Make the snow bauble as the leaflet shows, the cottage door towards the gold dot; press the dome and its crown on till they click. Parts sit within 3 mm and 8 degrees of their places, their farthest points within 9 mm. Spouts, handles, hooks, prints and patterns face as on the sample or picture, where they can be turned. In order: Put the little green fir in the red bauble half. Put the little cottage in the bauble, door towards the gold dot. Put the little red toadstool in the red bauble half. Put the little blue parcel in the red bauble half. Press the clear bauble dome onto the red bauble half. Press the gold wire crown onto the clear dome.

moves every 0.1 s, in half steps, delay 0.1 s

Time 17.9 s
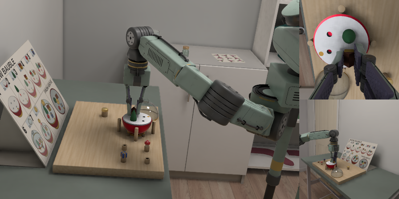C523 R500645556499600500400499499016e554604487

R500520500
hold
R498512500
R498506500
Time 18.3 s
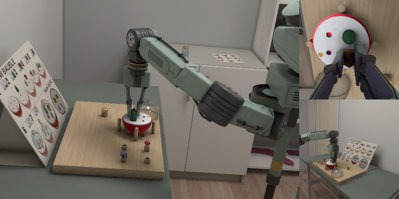C523 R500646556499600500400499499016e554605487

R500504500
hold
hold
R500500500
hold
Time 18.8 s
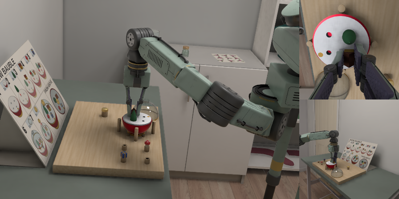C523 R500646556500600500400500499016e554605487

hold
hold
R500500500500500500510
R500500500500500500509
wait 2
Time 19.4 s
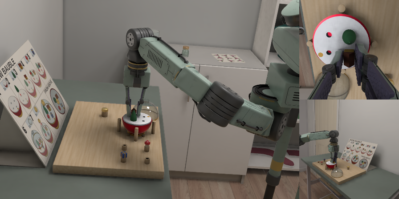C523 R500646556500600500400500499023e554605487

R498494500
R498482500
R500468498500504500500
R503462496496516501500
